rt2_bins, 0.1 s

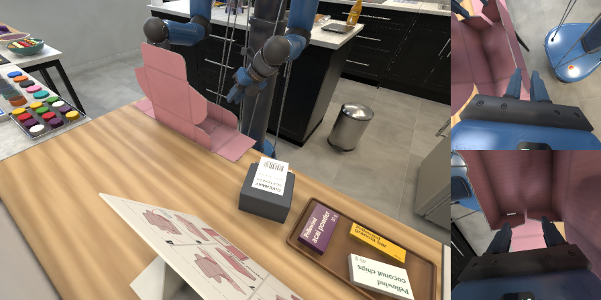R 424 -110 885, 1 1 -100, 100 4 1, 62. L 329 141 913, 8 -55 -83, -81 44 -38, 22. Base. Camera 890 534 1293, -59 -44 -68, -62 79 2

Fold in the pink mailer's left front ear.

0 128 128 128 128 128 128 86 126 130 129 133 118 118 255 128 128 128
